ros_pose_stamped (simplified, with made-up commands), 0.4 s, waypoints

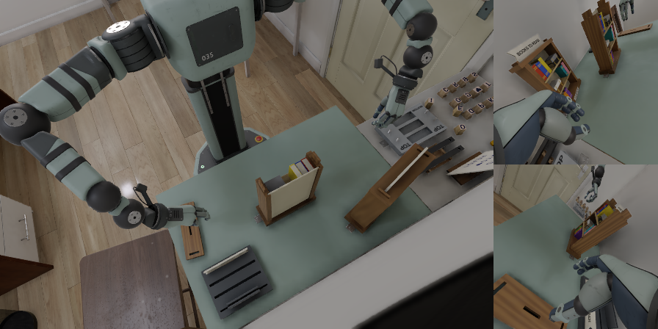R 436 -279 113, -3 6 -100, 33 94 4, 74, tips 13 -4 104, 20 83 105, 6 82 105, -8 34 55. L 438 365 143, -17 -25 -95, -82 57 0, 14, tips 13 -26 104, 20 -53 105, 5 -53 105, -8 -34 55. Base. Camera 748 -182 891, -44 14 -89, 46 88 -9
right_pose: {position: {x: 0.4362, y: -0.2790, z: 0.1133}, orientation: {x: -0.166, y: -0.986, z: -0.025, w: 0.020}}
right_gripper: {position: 0.0740}
right_thumb: {thumb_x: 0.0126, thumb_y: -0.0043, thumb_z: 0.1044}
right_index: {index_x: 0.0201, index_y: 0.0827, index_z: 0.1054}
right_middle: {middle_x: 0.0056, middle_y: 0.0821, middle_z: 0.1052}
right_ring: {ring_x: -0.0083, ring_y: 0.0340, ring_z: 0.0554}
left_pose: {position: {x: 0.4378, y: 0.3647, z: 0.1425}, orientation: {x: 0.458, y: -0.876, z: 0.071, w: 0.133}}
left_gripper: {position: 0.0142}
left_thumb: {thumb_x: 0.0127, thumb_y: -0.0259, thumb_z: 0.1040}
left_index: {index_x: 0.0198, index_y: -0.0526, index_z: 0.1051}
left_middle: {middle_x: 0.0053, middle_y: -0.0528, middle_z: 0.1051}
left_ring: {ring_x: -0.0083, ring_y: -0.0336, ring_z: 0.0554}
base: {forward: 0.0000, left: 0.0000, turn_left: 0.000}

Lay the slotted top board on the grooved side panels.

right_pose: {position: {x: 0.4271, y: -0.3089, z: 0.0396}, orientation: {x: -0.101, y: -0.995, z: -0.001, w: -0.001}}
right_gripper: {position: 0.0742}
right_thumb: {thumb_x: 0.0124, thumb_y: -0.0047, thumb_z: 0.1044}
right_index: {index_x: 0.0201, index_y: 0.0823, index_z: 0.1054}
right_middle: {middle_x: 0.0055, middle_y: 0.0822, middle_z: 0.1052}
right_ring: {ring_x: -0.0083, ring_y: 0.0340, ring_z: 0.0550}
left_pose: {position: {x: 0.4379, y: 0.3648, z: 0.1427}, orientation: {x: 0.458, y: -0.876, z: 0.072, w: 0.133}}
left_gripper: {position: 0.0145}
left_thumb: {thumb_x: 0.0127, thumb_y: -0.0257, thumb_z: 0.1040}
left_index: {index_x: 0.0198, index_y: -0.0527, index_z: 0.1052}
left_middle: {middle_x: 0.0053, middle_y: -0.0532, middle_z: 0.1049}
left_ring: {ring_x: -0.0083, ring_y: -0.0335, ring_z: 0.0556}
base: {forward: 0.0000, left: 0.0001, turn_left: 0.000}
